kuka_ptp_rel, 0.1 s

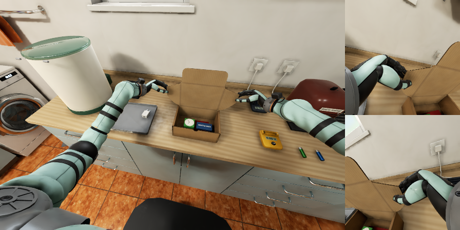R joints 55 59 -54 82 125 -20 33, 624 -175 186, 11 91 -40, 99 -12 0, 16, tips 13 23 105, 18 51 106, 4 51 106. L joints 36 32 -7 85 86 -57 56, 619 171 186, 14 -90 -40, -99 -16 0, 16, tips 13 -23 105, 18 -52 106, 4 -51 106. Torso joints 300. Base. Head 13 43. Camera 110 18 568, 66 16 -74, 22 -97 -2

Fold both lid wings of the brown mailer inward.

R: PTP_REL {A1 0.17, A2 -0.13, A3 -0.28, A4 0.00, A5 -0.26, A6 0.27, A7 0.18}
R: GRIP(5.4)
R: SET_thumb({thumb_x 0.0, thumb_y 2.3, thumb_z 0.0})
R: SET_index({index_x 0.0, index_y -1.8, index_z 0.0})
R: SET_middle({middle_x 0.0, middle_y -1.5, middle_z 0.0})
L: PTP_REL {A1 0.05, A2 -0.25, A3 -0.19, A4 0.01, A5 -0.41, A6 0.19, A7 0.14}
L: GRIP(5.8)
L: SET_thumb({thumb_x 0.0, thumb_y -1.4, thumb_z 0.0})
L: SET_index({index_x 0.1, index_y 2.1, index_z 0.1})
L: SET_middle({middle_x 0.0, middle_y 2.5, middle_z 0.0})
